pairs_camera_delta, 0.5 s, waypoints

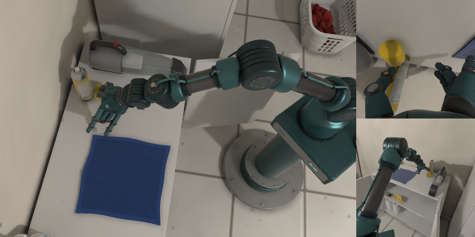R -277 -51 1238, -66 10 75, -9 97 -22, 90, tips 0 -55 144, 35 102 129, 12 52 147, -12 53 147, -35 102 129. Camera 2024, 7 -39 -92

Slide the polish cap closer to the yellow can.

position x=+1 y=-14 z=+14 rotation rx=-4.0 ry=-0.1 rz=-0.1 grip=+1 thumb thumb_x=+0 thumb_y=+0 thumb_z=+0 index index_x=+0 index_y=-1 index_z=+0 middle middle_x=+0 middle_y=+0 middle_z=+0 ring ring_x=+0 ring_y=+0 ring_z=+0 little little_x=+0 little_y=+0 little_z=+0
